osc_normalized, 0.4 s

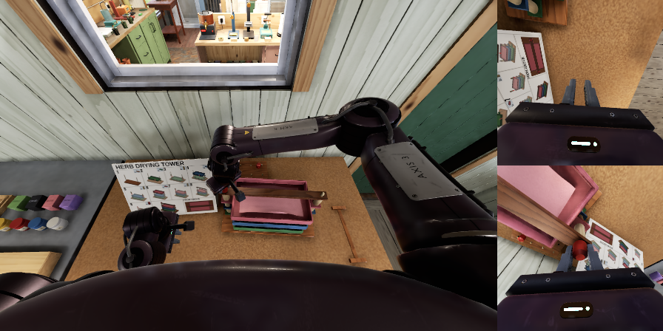R 426 96 273, 18 15 -97, -66 75 0, 27. L 256 249 231, 6 0 -100, -100 1 -6, 16. Base. Head 0 54. Camera 125 0 843, 58 0 -81, 0 -100 0

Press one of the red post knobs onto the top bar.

[0.000, -0.002, -0.025, 0.000, 0.000, 0.000, 1.00, -0.001, -0.003, 0.001, 0.000, 0.000, 0.000, 0.70, 0.000, 0.000, 0.000, 0.000, 0.000]
